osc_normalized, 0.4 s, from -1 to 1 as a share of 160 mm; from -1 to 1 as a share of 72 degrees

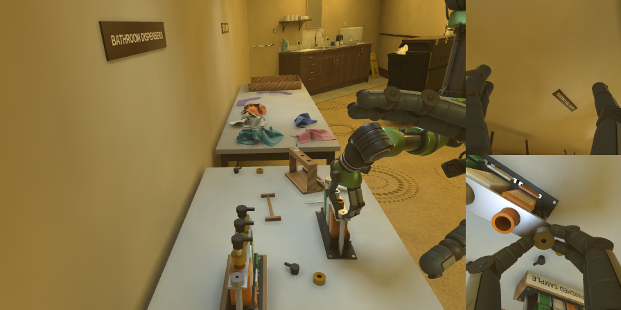R 425 -37 150, 0 1 -100, -59 81 1, 19, tips 0 -19 143, 12 16 146, -12 16 146. L 512 497 521, 96 28 -8, -25 64 -73, 126, tips 0 75 145, 12 -74 147, -12 -74 147. Base. Camera 626 767 653, 11 -92 -37, -99 -10 -7

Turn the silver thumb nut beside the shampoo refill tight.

[0.002, 0.002, -0.004, -0.001, 0.001, 0.564, 0.66, 0.000, -0.036, 0.011, 0.000, 0.033, 0.007, 0.000, 0.038, 0.005, -0.001, -0.002, 0.001, 0.000, 0.000, 0.000, -1.00, 0.000, 0.000, 0.000, 0.000, 0.000, 0.000, 0.000, 0.000, 0.000, 0.000, 0.000, 0.000]
